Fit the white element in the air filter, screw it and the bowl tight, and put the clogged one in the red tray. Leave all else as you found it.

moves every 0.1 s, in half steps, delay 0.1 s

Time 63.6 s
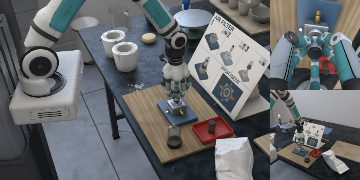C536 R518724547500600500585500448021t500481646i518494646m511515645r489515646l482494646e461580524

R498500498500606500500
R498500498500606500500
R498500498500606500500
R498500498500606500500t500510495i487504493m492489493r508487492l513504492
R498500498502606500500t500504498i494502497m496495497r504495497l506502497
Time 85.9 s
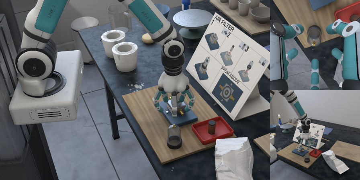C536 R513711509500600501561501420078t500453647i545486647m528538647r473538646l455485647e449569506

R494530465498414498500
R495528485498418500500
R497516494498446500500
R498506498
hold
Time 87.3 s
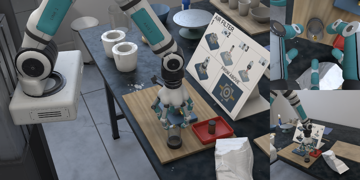C536 R512718503500600500596500472078t500453647i545486647m528538647r472538646l454485647e454572503

R498508498502488500500t500503500i497501500m498497500r502498500l503501500
R498526498502464500500t500505500i495501500m497496500r503496500l505502500
R498552498500446500500t500505500
R498576500500438500500t500502500r501498500l502501500
R498586500500438498500t500507498i490503497m494492497r506492497l510503497
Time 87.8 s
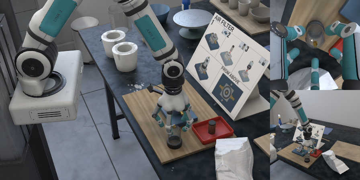C536 R512727503499600500600501501069t500458647i541487647m525535647r475535646l459487647e459575503

R498582498500438498500t500501500i498501500m499499500r501499500l502500500
R498566498500450498500i501500500
R498546498500476500500i504499501
R498528498500494500500t500502501i498501501m499499501r501499501l502501501
Rt500506500i494502500m497496500r503495500l506502500
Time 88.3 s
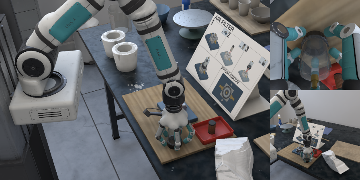C536 R512745503499600500591501541065t500459647i539487646m524533646r476533646l461487647e472588503

Rt500505500i491503500r505492500l505502500
Rt500506500i495502500m497496500r503496500l505502500
Rt500505500i495501500m497496500r503496500l505502500
Rt500502500i501500500m497496500r500501500
Rt500506498i490503497m495493497r506492497l509503497
Rt500512494i481506492m490486492r512484492l517505492
R498500500t500518492i474509487m485480488r516478488l524508488
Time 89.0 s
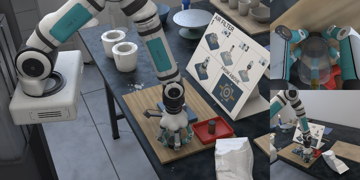C536 R512746503500600500591500541052t500466647i532489647m520528647r480528647l468489647e473589503

hold
Rm486481489
Rt500516493
Ri476508488m487480489
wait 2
R500478498
R500456498500494500500
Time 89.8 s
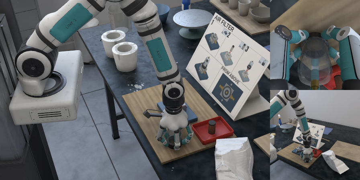C536 R512746503499600500591500541050t500467646i531490646m519527646r480527646l469490646e473589503

R498430498500460500500
R498410498502424500500
R498396500502406500500
R499394504500404500500
R502400522500404500500
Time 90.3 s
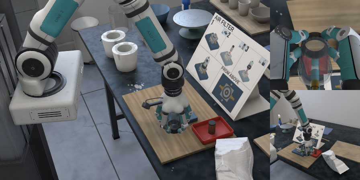C536 R512723503500600501555499583050t500467646i531490646m519527646r480527646l469490646e460576503

R506410544500404500500
R508432570500404500500
R510454590500404500500i476509488
R512476600500404500500
R512492603500406500500
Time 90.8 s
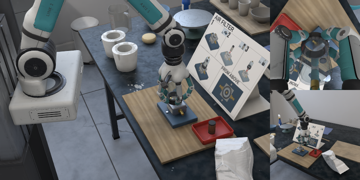C536 R514705521500600500469500595050t500467646i531490646m519527646r480527646l469490646e446567509

R512500603500406500500
R512508600502404500500
R507538574502404500500
R503568542502406500500
R501576516502406500500
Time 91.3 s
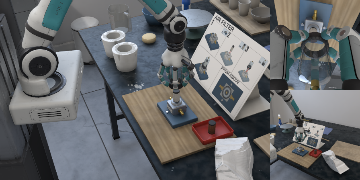C536 R518711546500600499406500534050t500467646i531490646m519527646r480527646l469490646e451572520

R498568502502412500500
R498550498502444500500
R497532496
R497516496i477510488m488480489
hold
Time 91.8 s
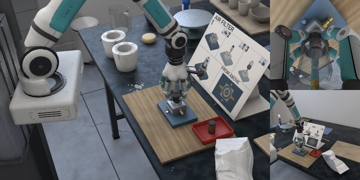C536 R518725547499600500401499483050t500467646i531490646m519527646r480527646l469490646e461580525

hold
hold
R500500498
R500504498
R500508498
R498508498
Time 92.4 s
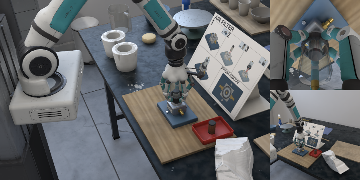C536 R518726547500600500401500484050t500467646i532490646m520527646r480527646l469490646e462581525

R498508498
R498508498
R498508498
R498508498
R498508498
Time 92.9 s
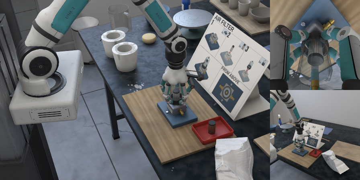C536 R518729547500600500401500484050t500467646i532490646m520527646r480527646l469490646e464583526

R500508498
R500508498
R498498498
hold
hold
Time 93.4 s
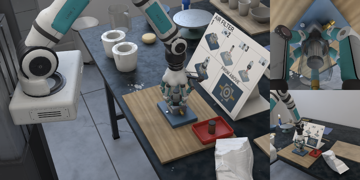C536 R518731547500600500401500484050t500467646i532490646m520527646r481527646l469490646e464584526

hold
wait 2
R498498498500514500500
R500500498500536500500
R500500498500566500500
R498500498500592500500
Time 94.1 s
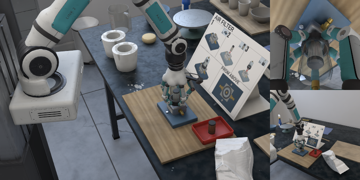C536 R518731547500600500400500502051t500467646i532490646m520527646r481527646l469490646e464584526

R498500498500604500500
R498500498500606500500
R498500498500606500500
R498500498500606500500i477511489r514479488l522506489
R500500500500606500500
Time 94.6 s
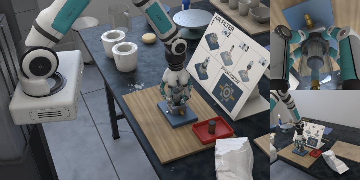C536 R518731547500600500445500584050t500467646i532490646m520527646r481527646l469490646e464584526

R500500500500606500500
R498500500500606500500
R500500500500606500500
R500500498500606500500
R500500498502606500500
